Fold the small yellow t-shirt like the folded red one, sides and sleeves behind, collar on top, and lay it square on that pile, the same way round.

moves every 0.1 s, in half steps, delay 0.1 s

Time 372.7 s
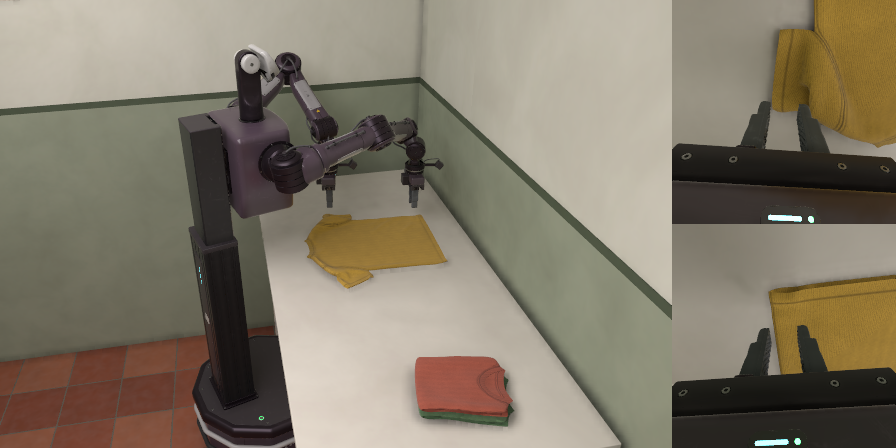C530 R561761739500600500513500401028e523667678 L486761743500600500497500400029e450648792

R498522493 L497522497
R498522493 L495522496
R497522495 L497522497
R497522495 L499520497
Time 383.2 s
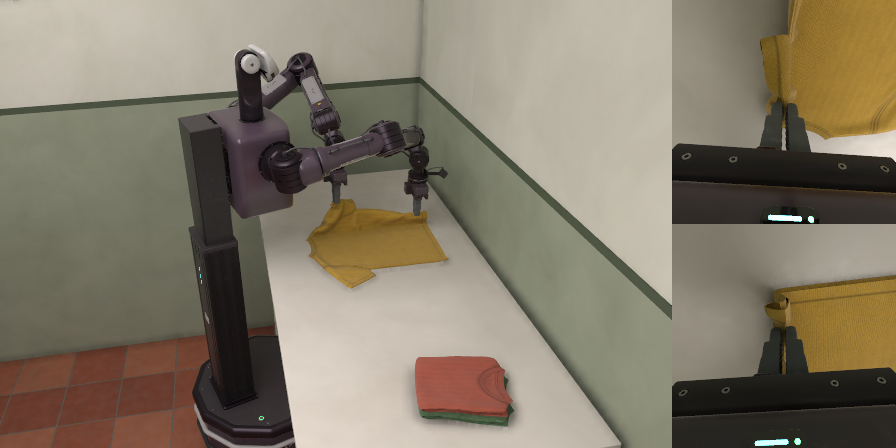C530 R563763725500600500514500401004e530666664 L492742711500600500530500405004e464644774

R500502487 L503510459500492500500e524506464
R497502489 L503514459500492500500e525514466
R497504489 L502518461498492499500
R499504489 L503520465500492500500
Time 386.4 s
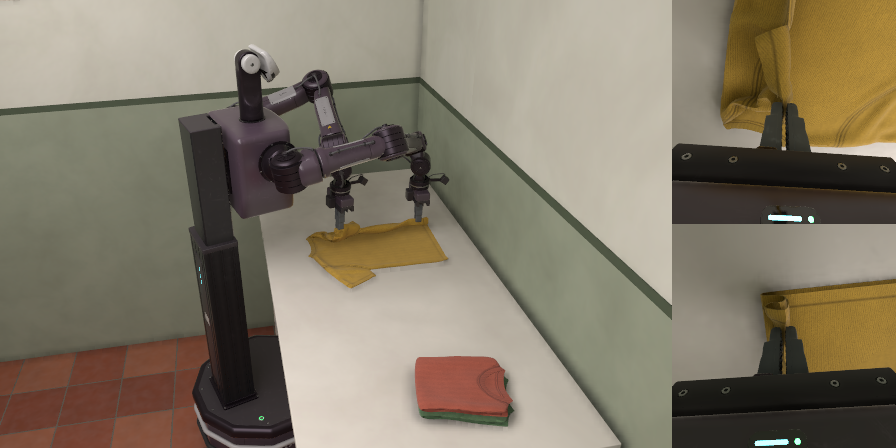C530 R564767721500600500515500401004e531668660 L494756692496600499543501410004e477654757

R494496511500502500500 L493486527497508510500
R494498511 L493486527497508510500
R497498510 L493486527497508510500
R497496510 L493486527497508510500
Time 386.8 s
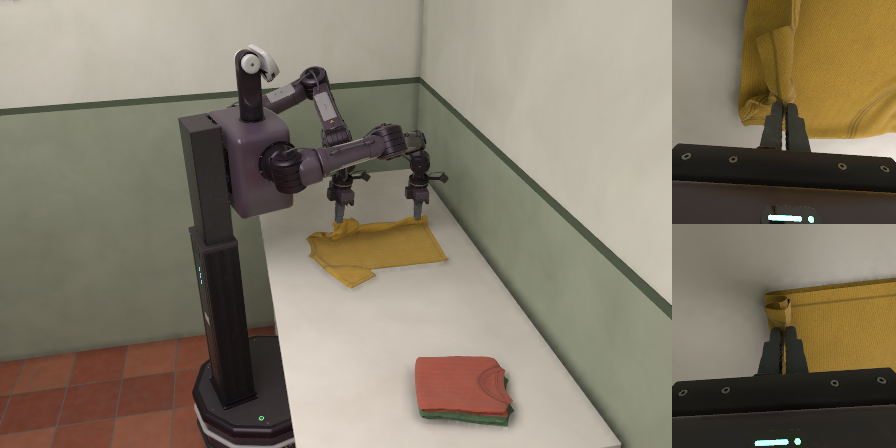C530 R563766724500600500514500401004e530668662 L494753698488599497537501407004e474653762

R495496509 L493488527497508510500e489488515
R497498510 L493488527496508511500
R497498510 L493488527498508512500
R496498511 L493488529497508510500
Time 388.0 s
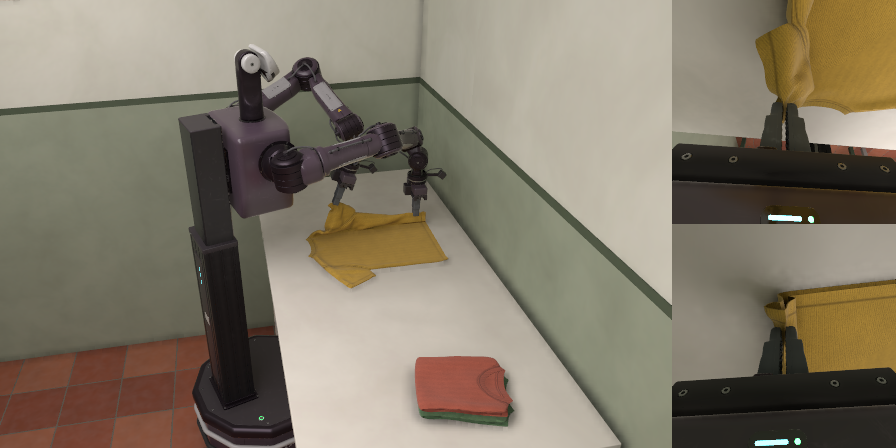C530 R563766731500600500514500401004e528670669 L491746717465594495518501402004e468648771

R496500505 L496496520498504506500
R497498503 L497496516499504504500
R497498501 L497496510
R497498501 L496498505499502502500
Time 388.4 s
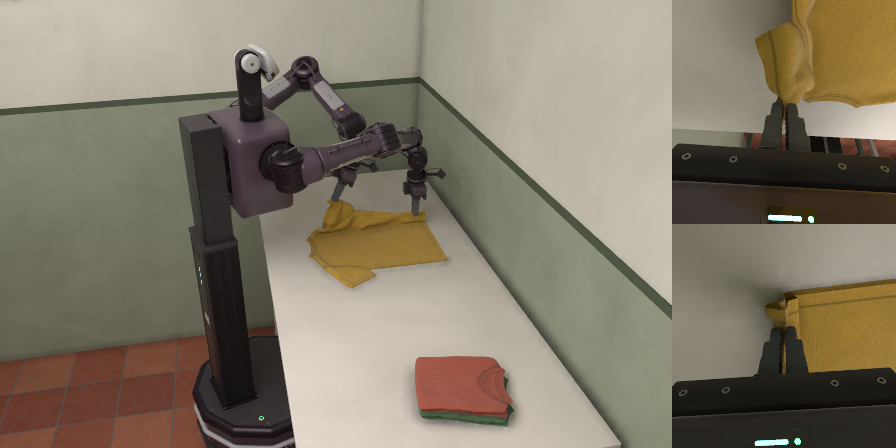C530 R562766733500600500514500401004e527670671 L490745722461592495514500401004e467647772

hold
hold
hold
hold
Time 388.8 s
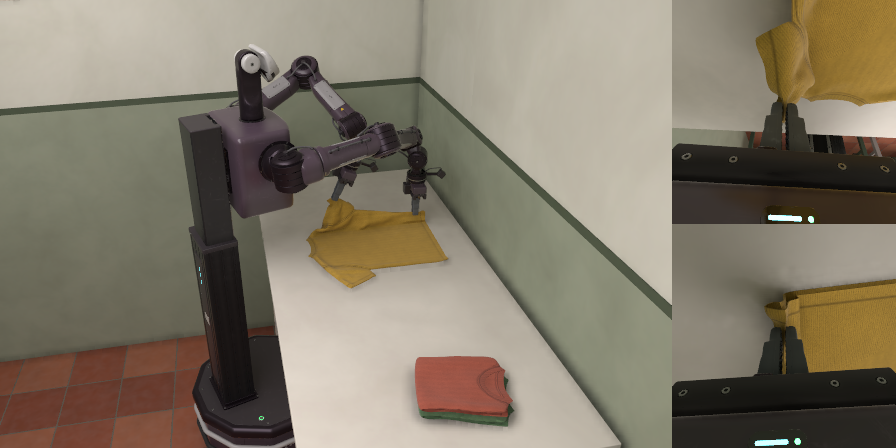C530 R562766733500600500514500401004e527671671 L490745723460591495513500401004e467647772

hold
R497498497
L499498497
hold
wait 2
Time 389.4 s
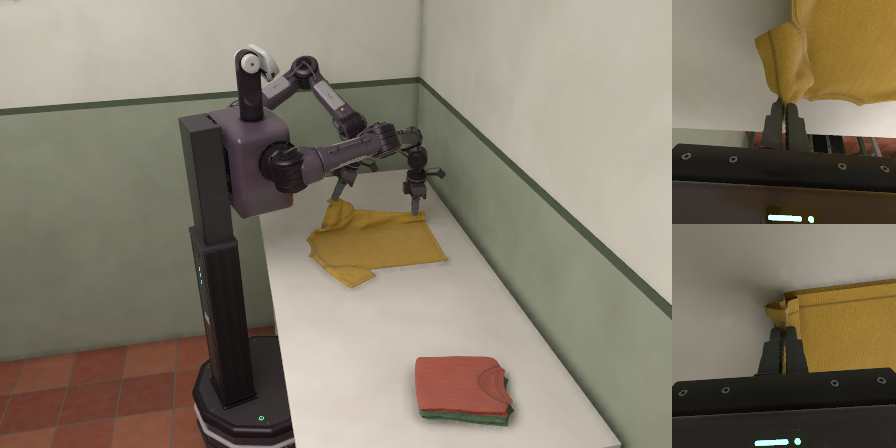C530 R562766733500600500514500401004e527670671 L490745722460591495513500401004e467647772

L497500501
R498500499 L496502505498502499500
L497502510496504499500
R497502501 L498502514495504496500
R497502503 L499504516493504496500
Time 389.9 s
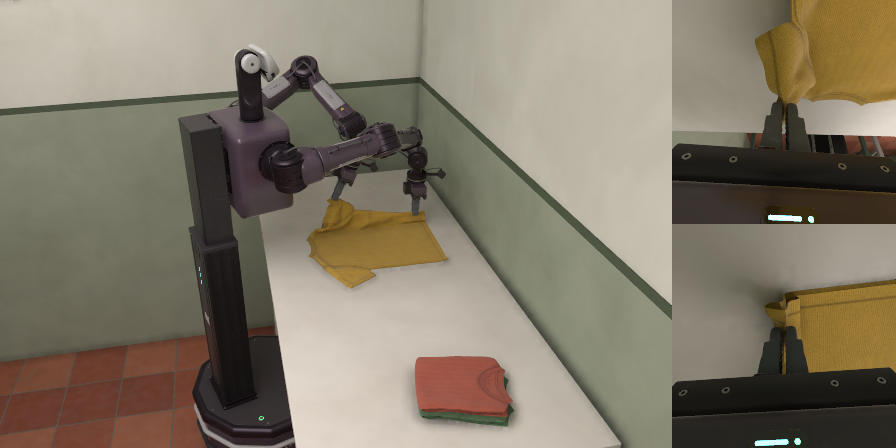C530 R562767733500600500514500401004e527671671 L490745724460592494511498401004e466647773

R494502505 L500506519491504495500
R497502503 L500506519491506495500
R497502503 L500504521493506496500
R497502501 L500504519493506496500
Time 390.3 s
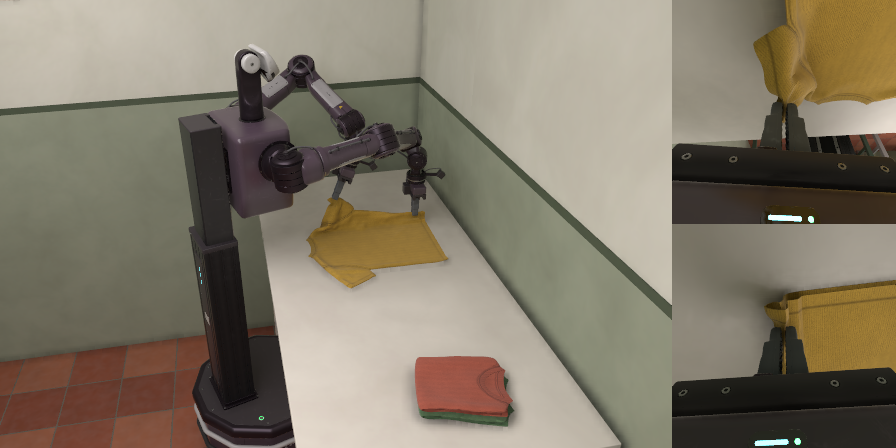C530 R562767734500600500514500401004e526671673 L490747728463592489508491401004e463647778

R497502501 L498504518491506495500
R497502503 L498504518491506495500
R496502505 L500504519494506494500
R497502503 L501504517493506496500
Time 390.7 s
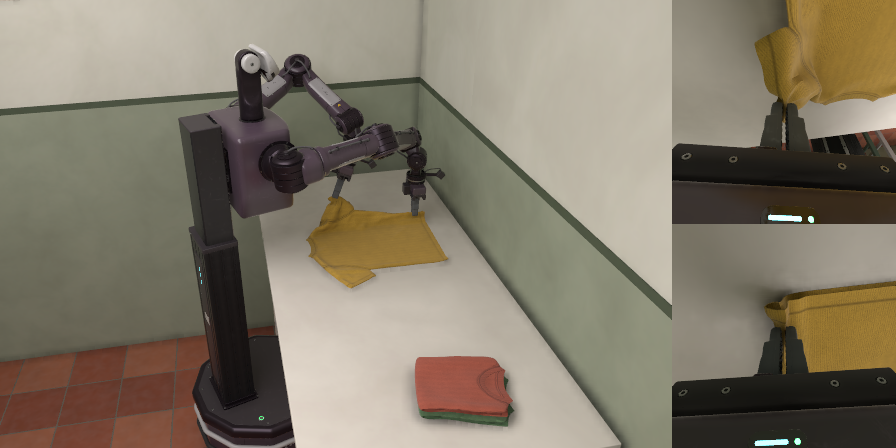C530 R562768736500600500514500401004e525672674 L491748733466593485503485401004e459648783

R498502499 L500504515493504496500
R498500499 L499502510
R496500499 L498500506498502499500
hold
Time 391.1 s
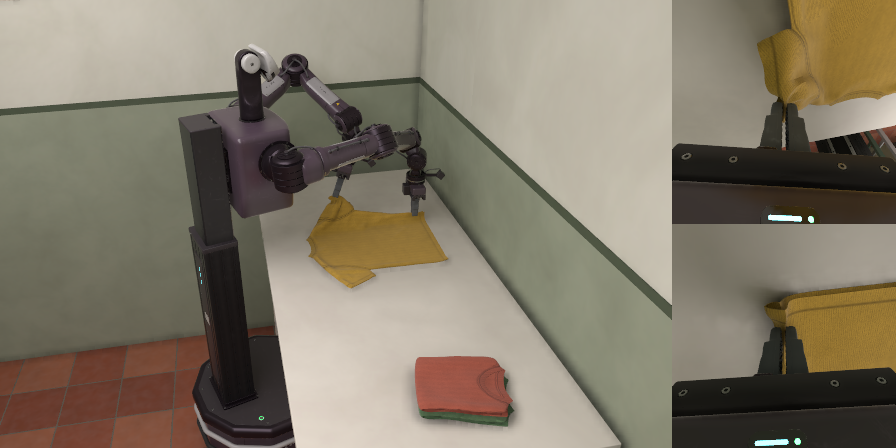C530 R562769736500600500514500401004e525673675 L491749736468593482500481402004e456648786

hold
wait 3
L499498497
L497498495502500501500
R497496495 L499498491503498503500
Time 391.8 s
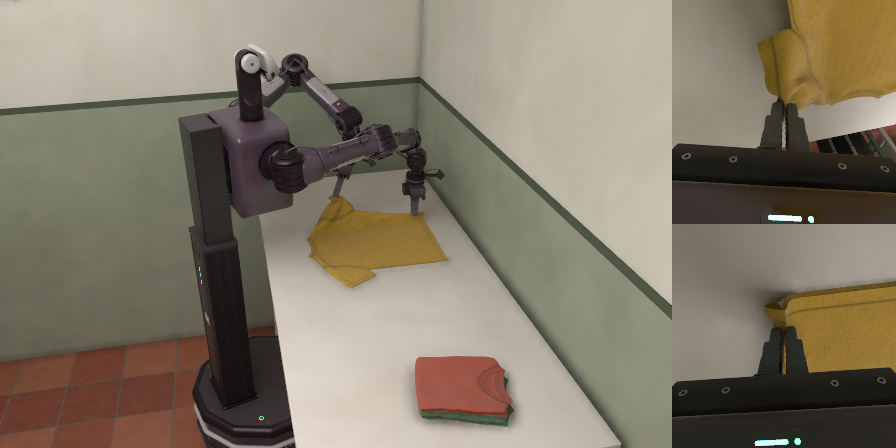C530 R562769736500600500514500401004e525673675 L491749736468593482499481402004e456648786

R498496493 L499498485505498504500
R499496491 L498496480507498504500
R499496491 L497496478508498507500
R497494489 L498496474510496507500
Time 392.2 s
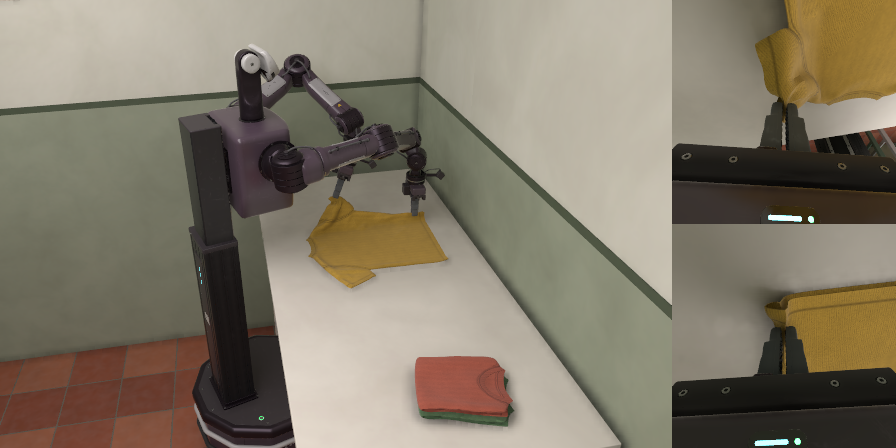C530 R562769736500600500514500401004e525673674 L491748733466593485501484401004e459648783

R497494489 L498496472511494506500e527498462
R498496487 L499496470511492506500e524496464
R497496489 L499498470511492504500
R499496489 L499500470510492503500
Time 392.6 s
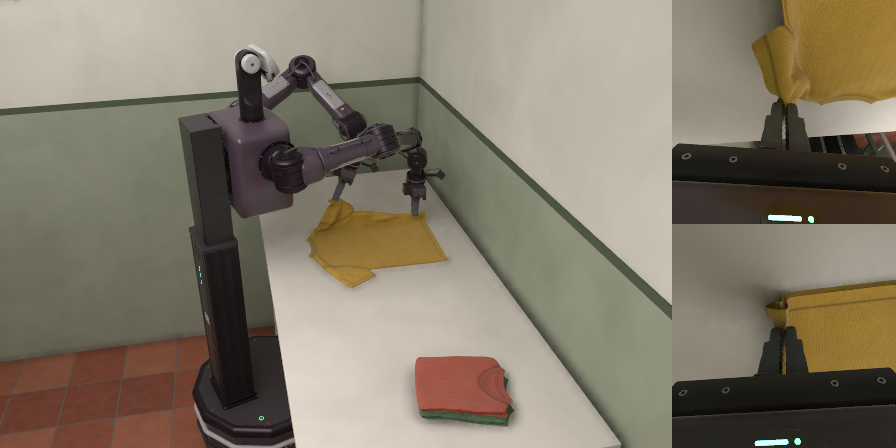C530 R562768734500600500514500401004e527672672 L491748727461592491506493400004e465647776

R497498489 L499500470508492502500
R497498489 L499498470508492502500
R499498489 L499500470506490500500
R499498489 L499504470505488497500
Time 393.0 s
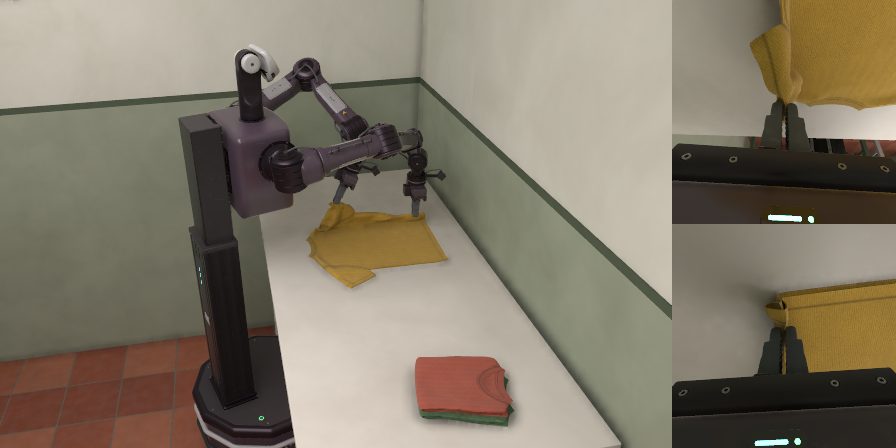C530 R562768732500600500514500401004e528671670 L491748721460591495512500401004e469648770

R497498489 L498510472506488495500
R497500489 L498514472506488494500
R500500487 L498518472507488492500
R500502487 L500520473505486491500
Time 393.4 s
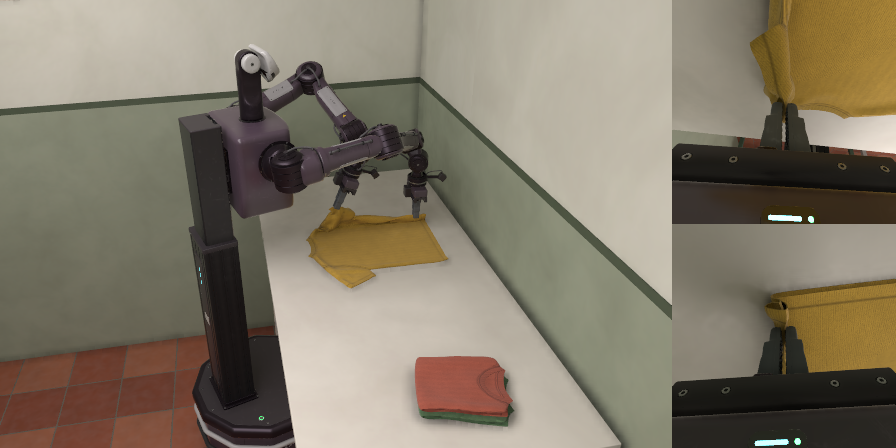C530 R563768729500600500514500401004e529670668 L492750715463593495521504402004e471651768

R499502489 L501522471506486489500
R497502489 L501524471506486489500
R497500489 L500524473506486489500
R499500489 L501522471506486489500
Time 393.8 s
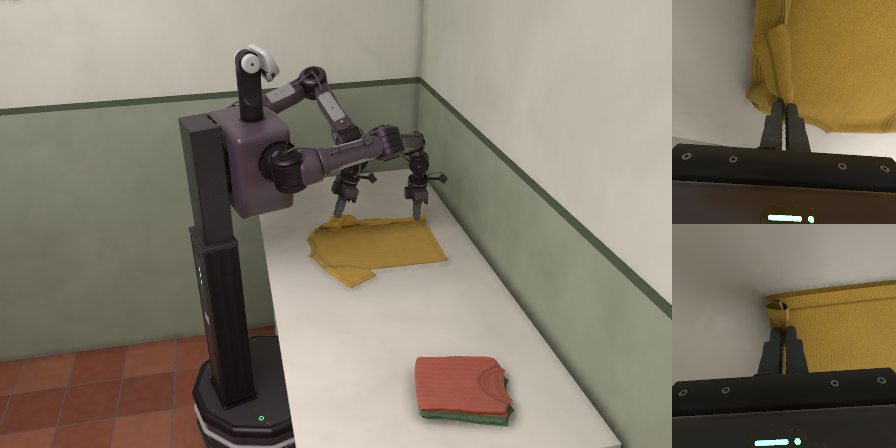C530 R563768727500600500514500401004e529670666 L492755708470595496532506405004e474655766

R499502491 L501520469506486489500
R499502491 L501520469503486490500
R499502491 L501520471503486490500
R499502491 L501520471504486489500
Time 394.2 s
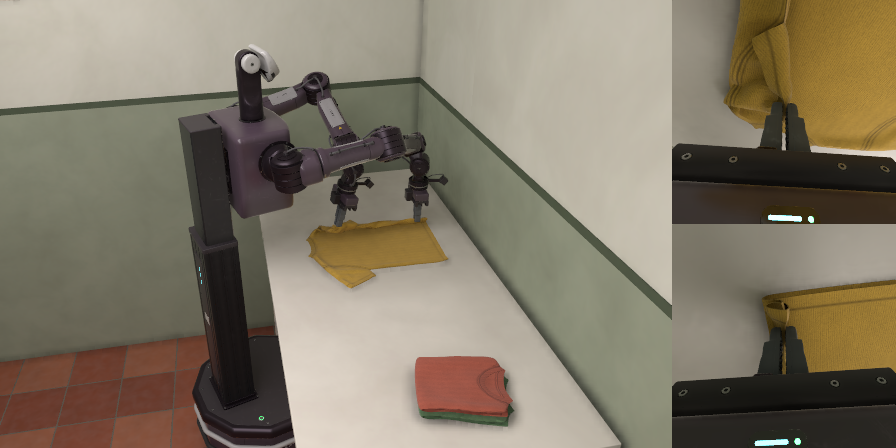C530 R563769725500600500514500401004e530670664 L493760702478597497542507410004e476659763

R497504491 L501522469504486489500
R499504491500498500500 L501520469504486489500
R498502493 L501520469504488489500
R498502493 L502518473504488489500
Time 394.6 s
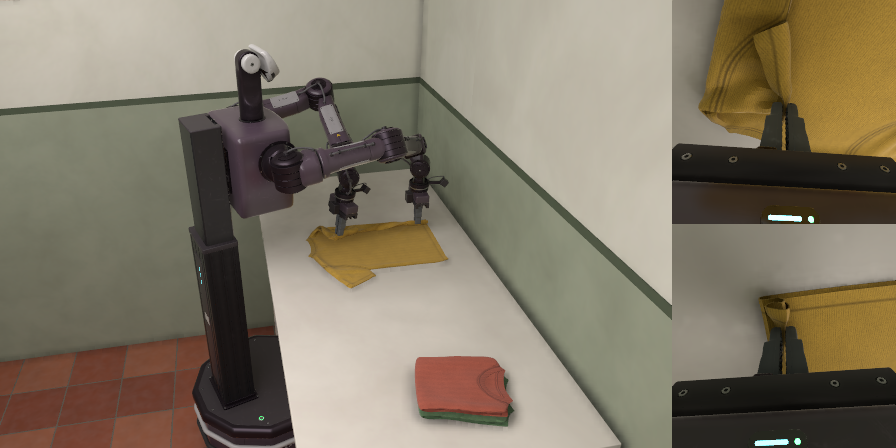C530 R564770723500600500514500401004e531671662 L494765695486599498552506415004e479663758

R497500495 L501516477501490490500
R497500495498498499500 L500512481501492492500
R497500497 L500510487502494494500
L499506491501496496500
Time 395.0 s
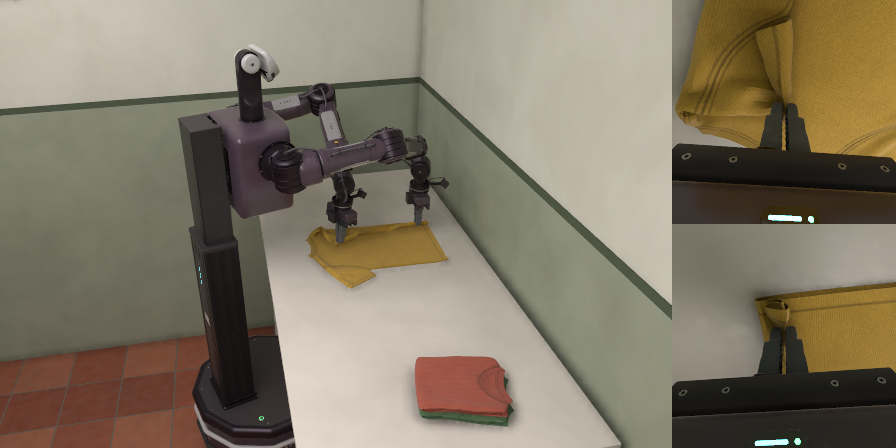C530 R564771722500600500515500401004e531671661 L495769690493600499559503419004e481665753

R496500499 L499502496
L499500497
R498498499
R498498499
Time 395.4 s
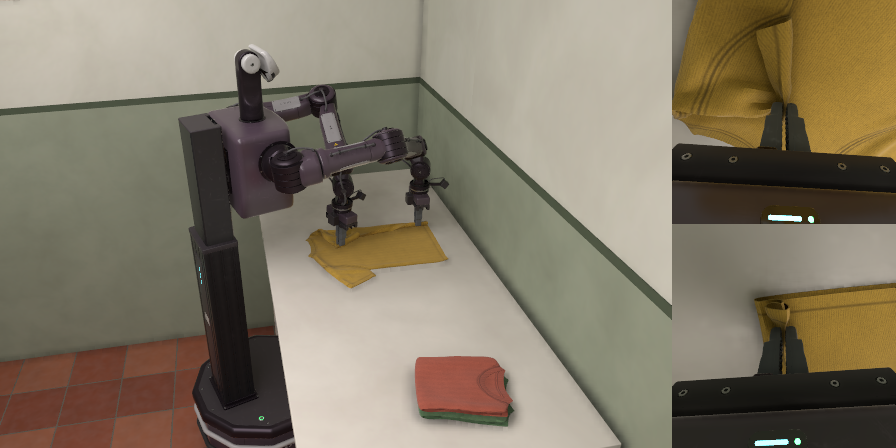C530 R564771722500600500515500401004e531671661 L495770688495600500561503421004e481666752

L497500501500498500500
hold
L497498501
hold
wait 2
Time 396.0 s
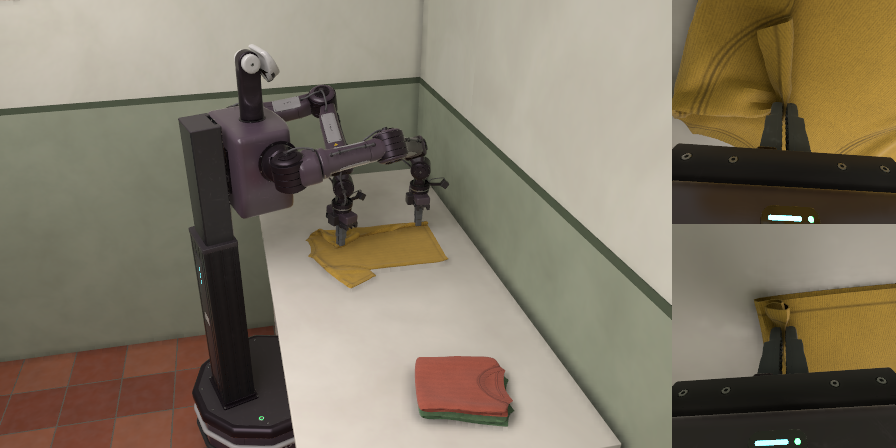C530 R564771722500600500515500401004e531671661 L495770688494600500561503421004e481666752

L497498501
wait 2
R497498495500500500510 L499498497500500500510
R498498493500500500518 L502498494500500500518
R499496491 L502498494
R499496491501500498526 L502498494501500498521
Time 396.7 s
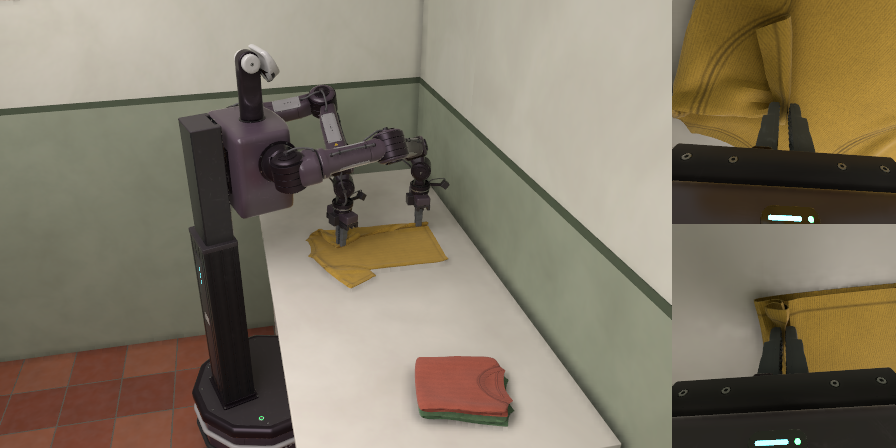C530 R564771721500600500515500401008e531671660 L495769688494600500561503421017e481666751

R498498493 L504498495
R498498493500500500509 L504498495498500499508
R498498493 L501498496e499494496
R498498493500500500506 L501498496500500500506e500494494
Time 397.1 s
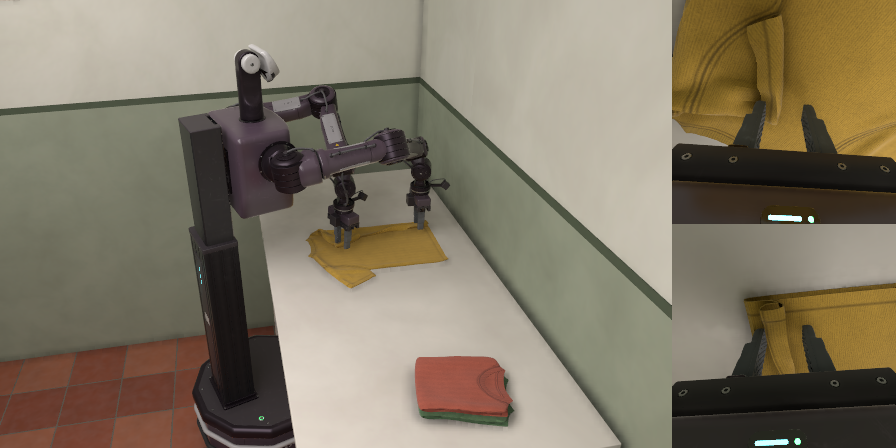C530 R564771719500600500515500401038e532670658 L497769686495600499561503421038e481666750

R498498493 L501498496
R497496495 L499498496
L499498497
R496498499
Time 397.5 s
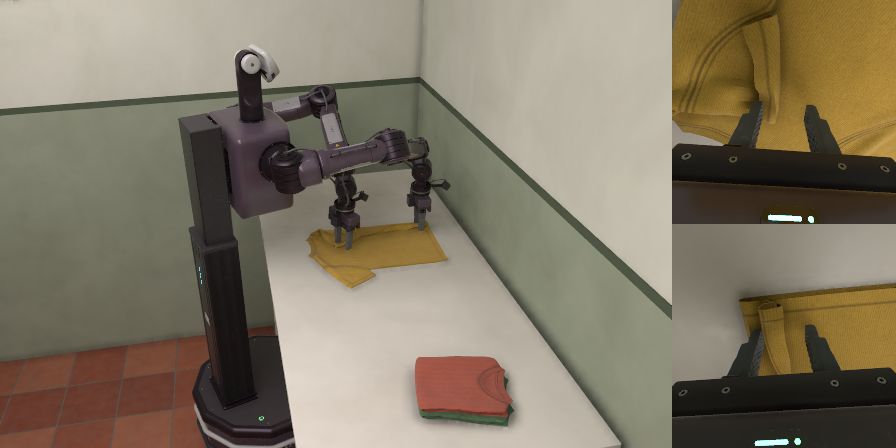C530 R564770718500600500515500401044e532670657 L497769685495600500561503421044e482666749

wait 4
R497498501
hold
hold
hold
R496502499 L501502498499500497500
R497504495 L503506497495500494500
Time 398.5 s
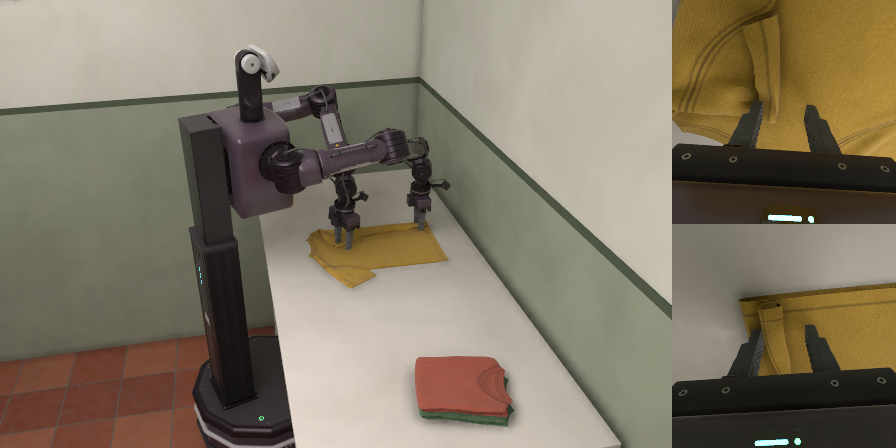C530 R564770718500600500515500401044e532670657 L497769685495600499561503421044e482666748

R497504491 L506506495495500494500
R497502489 L508504494495500494500
R497500489 L509502492496500492500
R497498489 L509500492496500492500
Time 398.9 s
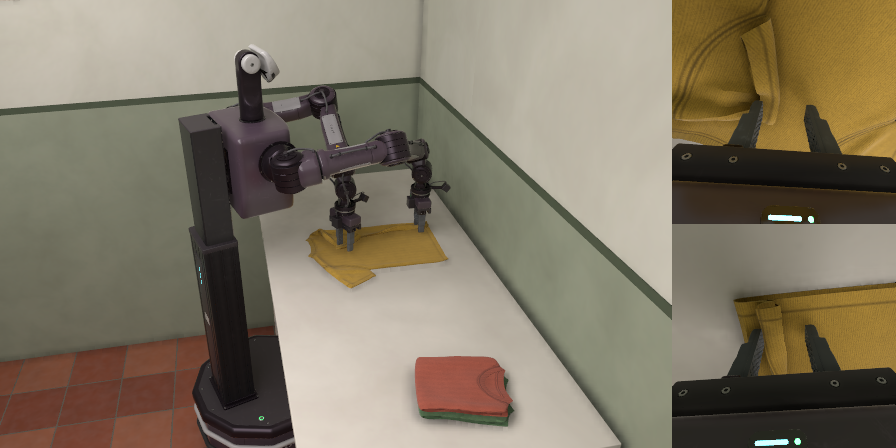C530 R564772716500600500515500401044e533670655 L499770684499600496561498421044e482667749

R497498489 L509498492495500494500
R498498487e500496500 L509498492495500494500
R496500486 L509498492495500494500
R495500488 L509500492495500494500
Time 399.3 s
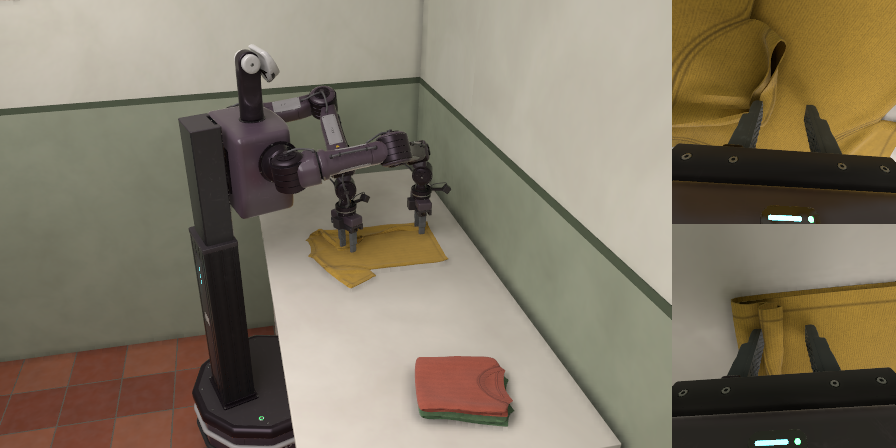C530 R564772713500600500515500401044e533669653 L502771682503600493561493421044e482667750

R498500487 L511498493496500492500
R498498487 L511498493496500492500
R497498489 L509498492495500494500
R497498489 L509498492495500494500
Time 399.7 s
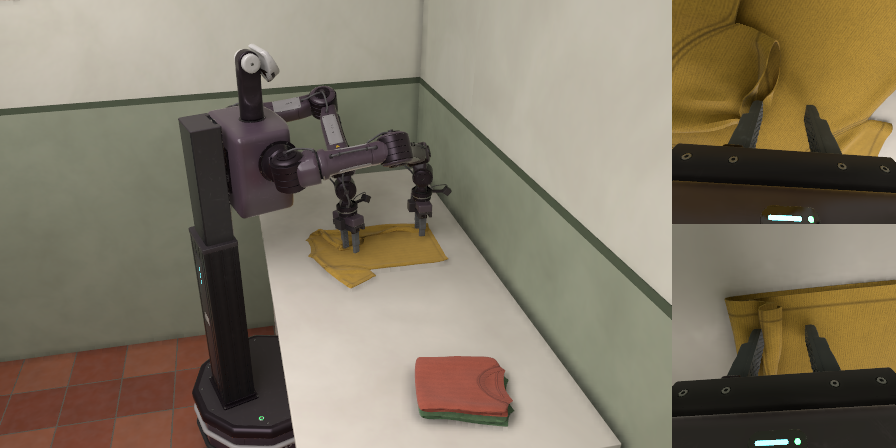C530 R564772711500600500515500401044e534669650 L504770680508599490560487421044e482667750

R496498486 L509498492494500494500
R496500486 L509498492494500494500
R497500489 L509498492495500494500
R498500487 L509498490496500492500
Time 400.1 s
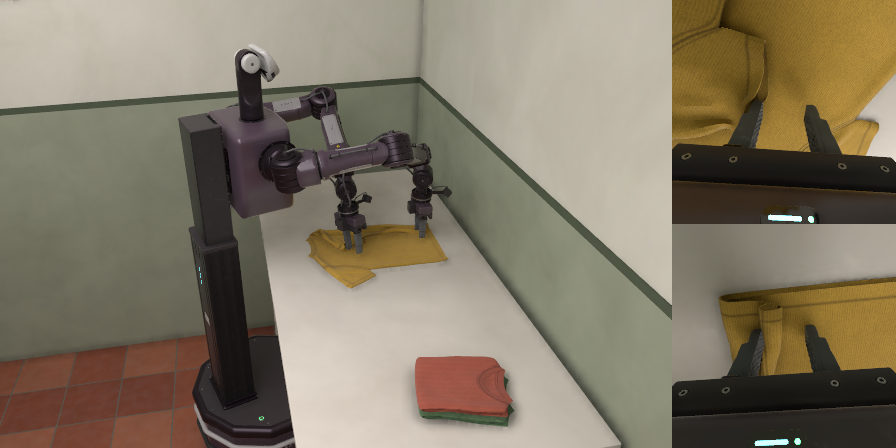C530 R564772708500600500515500401044e534668648 L507770679512598486560482422044e481668752

R498498487 L509498490496500492500
R495498488 L507496492495500494500
R497490489 L508488494
R497480489 L506478494
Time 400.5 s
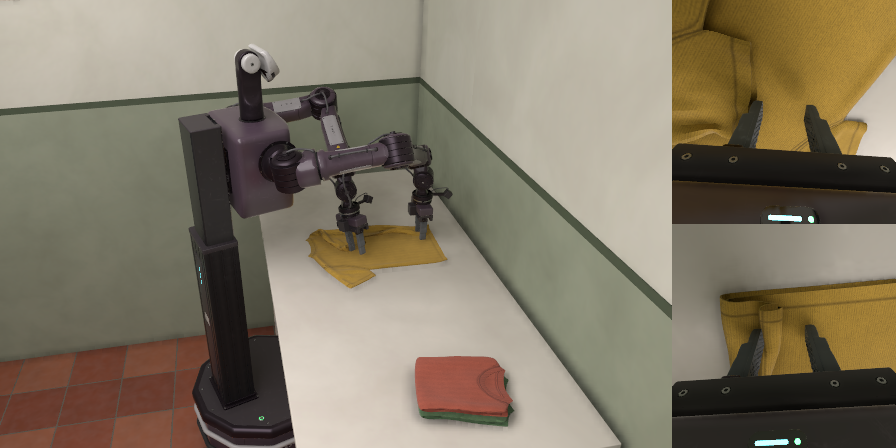C530 R564772705500600500515500401044e534668645 L509770677517597483559477423044e481668752

R496468492 L504470495
R497462495 L503464497
R497462497 L501462498
R497466497 L501466498
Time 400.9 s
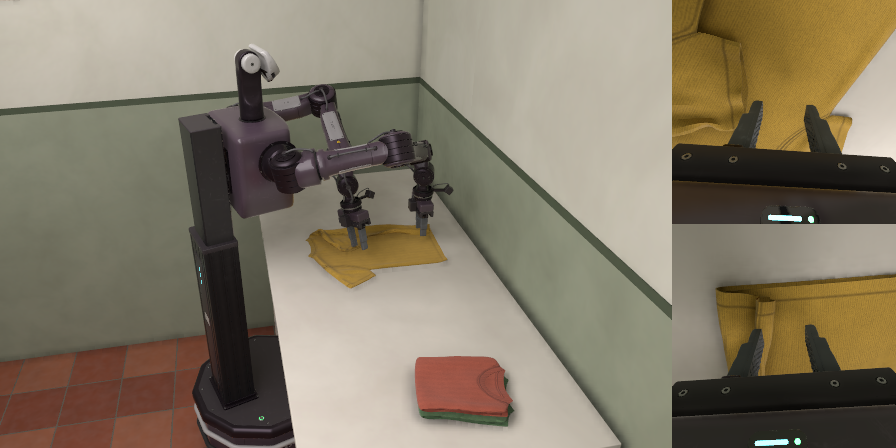C530 R564766703500600500515500401044e534665642 L511764675517597483559476423044e481665752

R497478497 L500478500
hold
R497498501
hold
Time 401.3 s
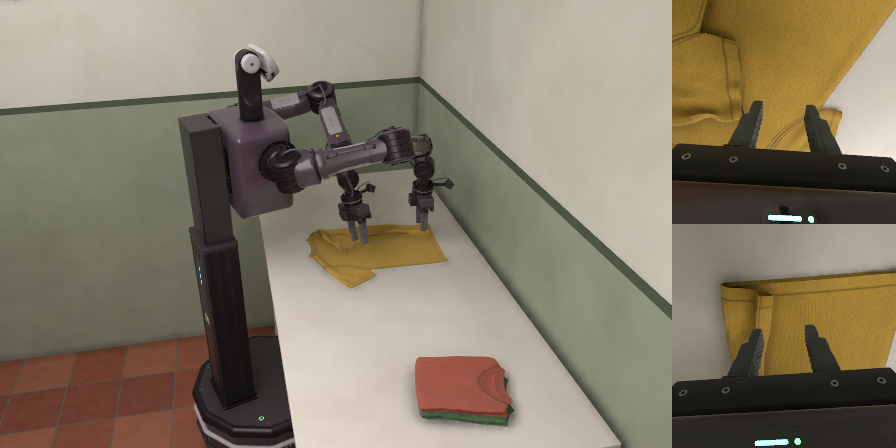C530 R564762702500600500515500401044e534662640 L511760675517597483559476423044e480663752

hold
hold
L494496505
R497500503 L494492511502500501500
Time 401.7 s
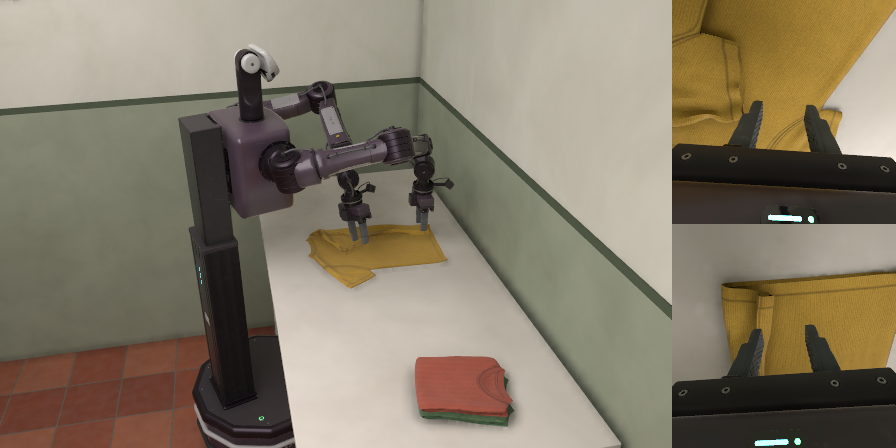C530 R564762703500600500515500401044e534662641 L511760675517597483559476423044e480663752

R498502508500502500500 L492488518502502501500
R497504510500502500497 L489484528503502503496
R498506512500502500500 L485478539503502503500e486476525
R498506512500504500500 L483474547505502504495e483474533
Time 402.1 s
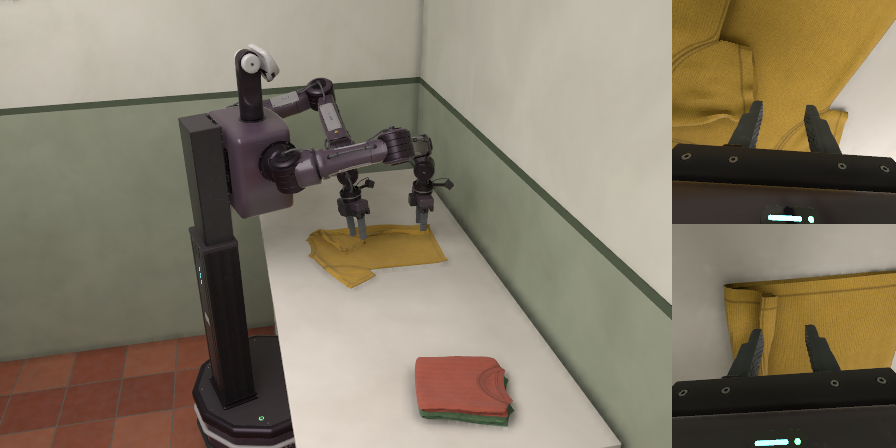C530 R564763704500600500514500401044e534663642 L510757680515598485558479422044e479661755

R497508510 L481472553505502506500e481480540
R497510510500504500500 L482470555505502506500e479478540
R498512508 L481472559506502506500
R499510508501504498497 L483474562506502506496
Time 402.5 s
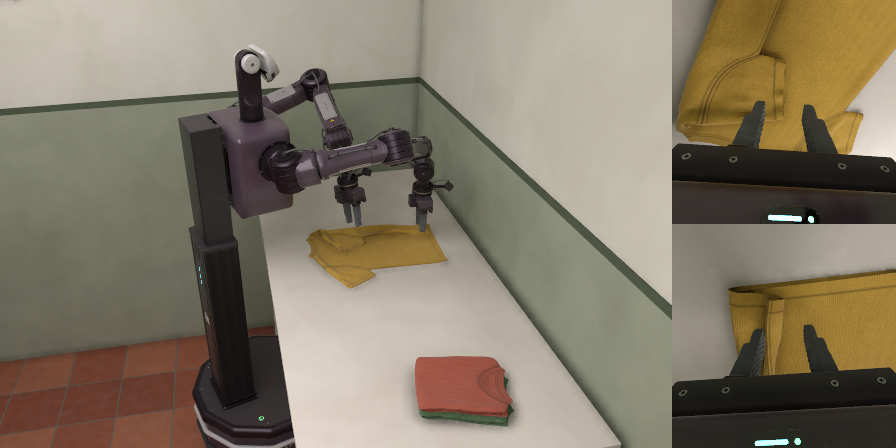C530 R564765706499600500511500401041e534665645 L506751692512599488558483420039e475655763

R498512506 L482476564506504506500
R498514506500504500500 L484478564507504504500
R498514506 L483478566507502504500
R497514503500502500500 L485480569506502506496
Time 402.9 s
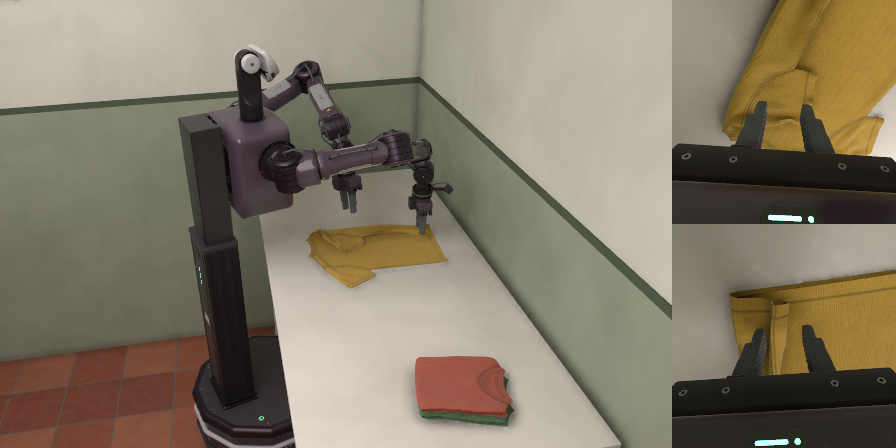C530 R565768708500600500509500400038e534667646 L503746706508599493556490418035e469651772

R497514501498504499500 L484482570506502506500
R497512501499504497497 L484482570505502506500e461484536
R497506501 L485484569505502506500
R496502499500500500486 L486486565505502504497
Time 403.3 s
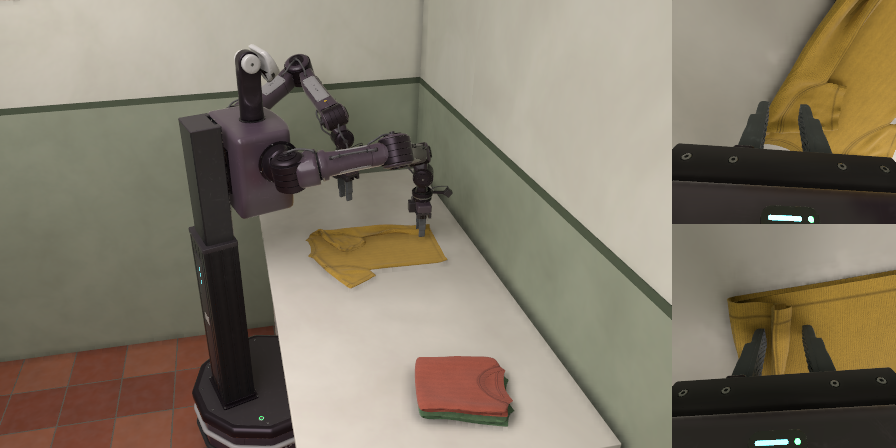C530 R564772708500600500507500400038e534669648 L500742721503600496555495417031e460647781

L489488555505502504500
R498500499500500500480 L492492544505502504500
L495494530
L495496517
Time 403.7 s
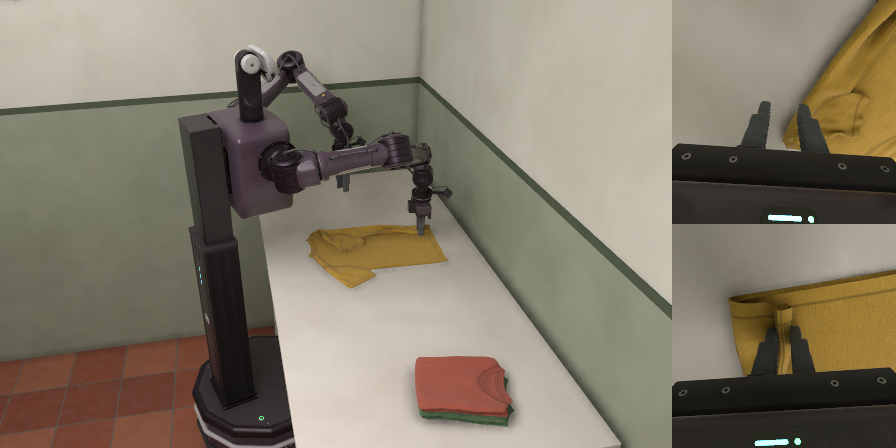C530 R564772708500600500507500400012e534670648 L498740732501600500554499416028e454646787

hold
hold
hold
hold
hold
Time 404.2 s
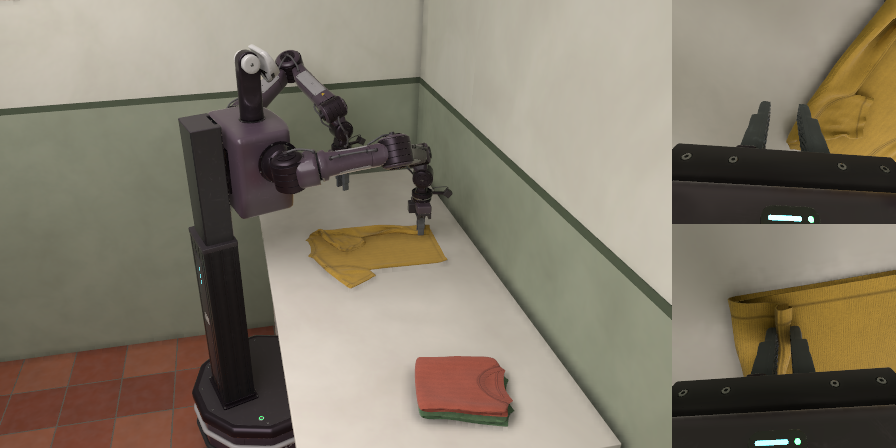C530 R564772708500600500507500400012e534670648 L498740734500600500554500416028e452646788

L501500498
hold
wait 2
R498496499
R497496501
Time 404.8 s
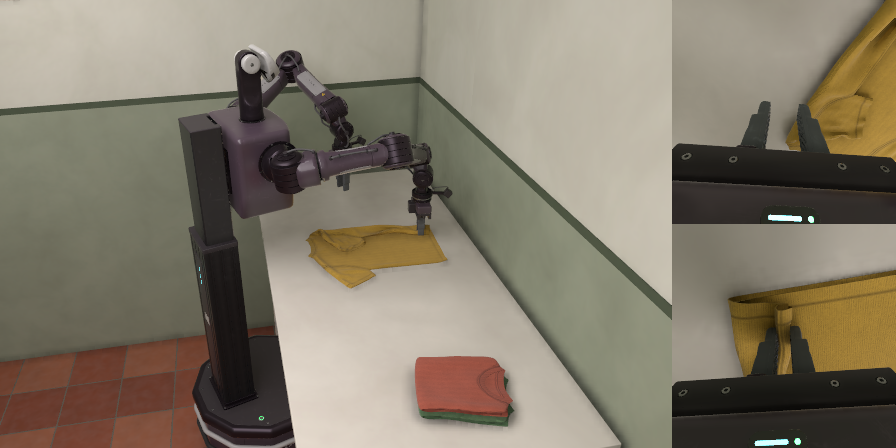C530 R564772708500600500507500400012e534670648 L498740734500600500554500416028e453646788

R496494505
R497494510500498500500
R498494512500496500500e496496518
R498494514500496500500e496494520
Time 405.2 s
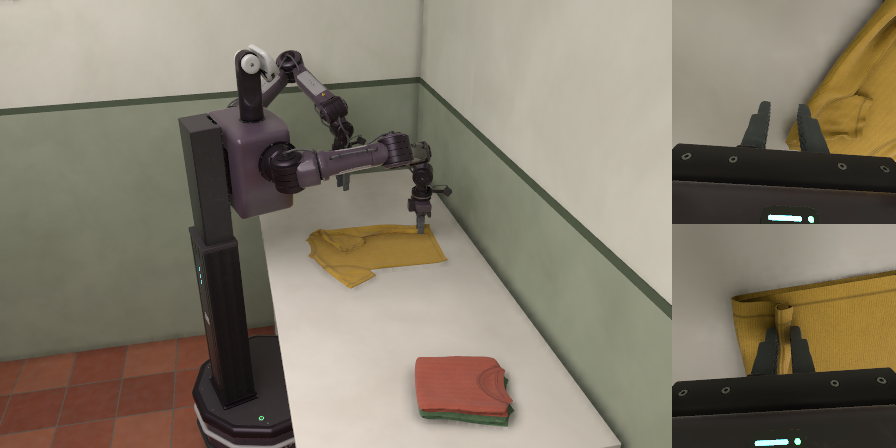C530 R564771710500600500508500400012e534669649 L498740734500600500554500416028e453646788

R497492516
R497494516500496500500
R497498516
R498498514500496500500
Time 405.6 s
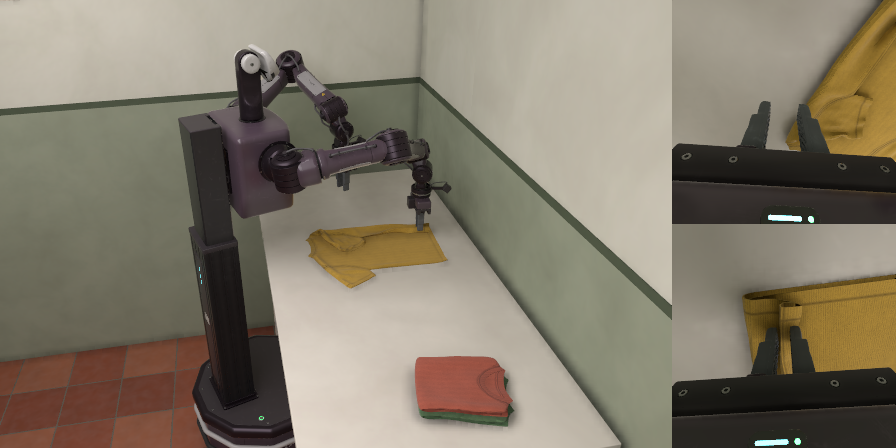C530 R564770713500600500511500401012e533668652 L498740734501600500554500416028e453646788

R498498514
R497500516500496500500
R497502516
R497502516501498498500
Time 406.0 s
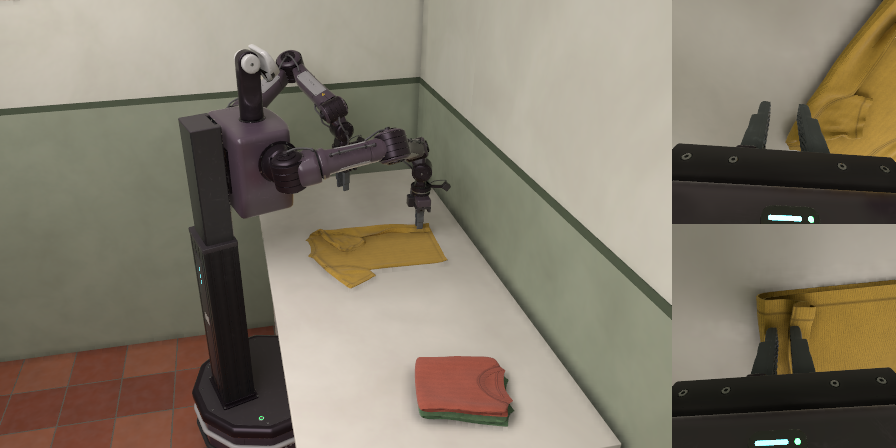C530 R564770717500600500513500401012e532669656 L498740734500600500554500416028e453646788

R498502512501498498500
R497502510500496500500
R498502508
hold
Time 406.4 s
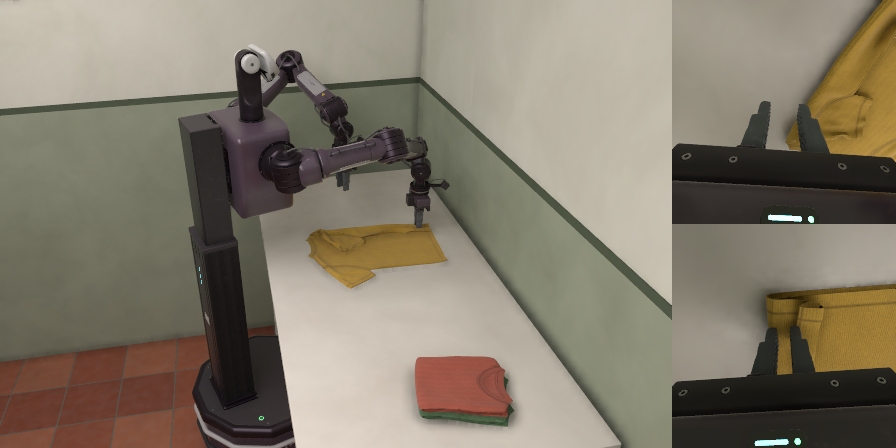C530 R564771720500600500515500401012e532670659 L498740734501600500554500416028e453646788

hold
hold
hold
R498502499496500499500
R498506499490500499500
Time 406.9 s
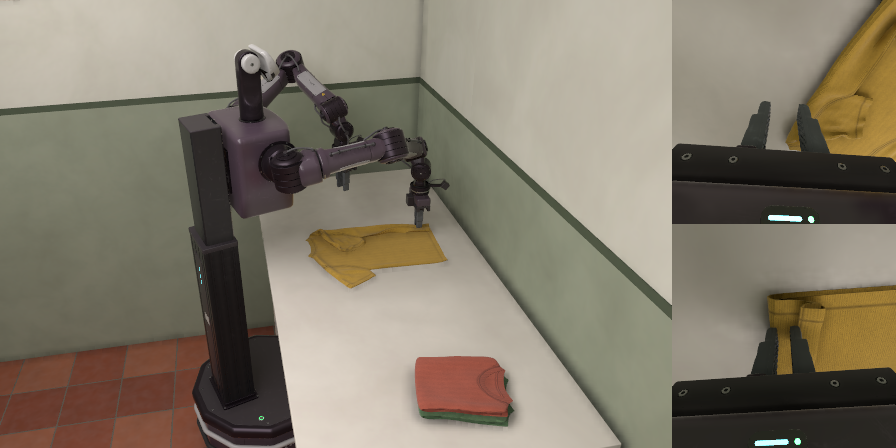C530 R564771720500600499515499401012e531670660 L498740734501600500554500416028e453646788

R496508501488500498500
R497506501490500497500
R499504497494500498500
hold
